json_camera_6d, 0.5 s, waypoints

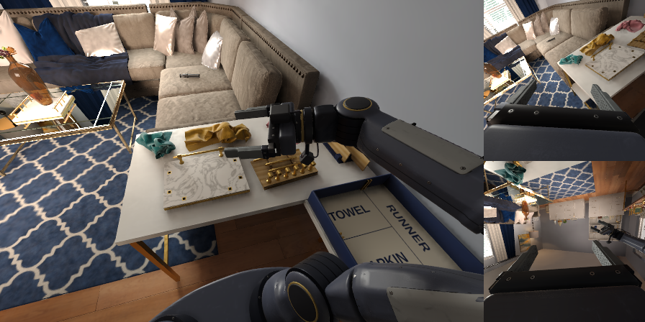R -12 -62 406, -96 4 27, -14 76 -63, 110. L -551 84 326, 12 -38 92, 88 47 9, 110. Base. Head -19 47. Camera 669, 0 -68 -74
{"right": {"position": [-0.012, -0.062, 0.406], "rotation": [0.232, 0.647, 0.726, -0.144, 0.761, -0.632], "gripper": 0.110}, "left": {"position": [-0.551, 0.084, 0.326], "rotation": [0.468, -0.794, -0.388, 0.876, 0.474, 0.086], "gripper": 0.110}, "base": [0.000, 0.000, 0.000], "head": [-0.335, 0.828]}

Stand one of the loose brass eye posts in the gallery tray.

{"right": {"position": [-0.004, -0.035, 0.475], "rotation": [0.537, 0.275, 0.798, 0.036, 0.937, -0.347], "gripper": 0.110}, "left": {"position": [-0.551, 0.084, 0.326], "rotation": [0.468, -0.794, -0.388, 0.876, 0.474, 0.087], "gripper": 0.110}, "base": [0.000, 0.000, 0.000], "head": [-0.331, 0.827]}
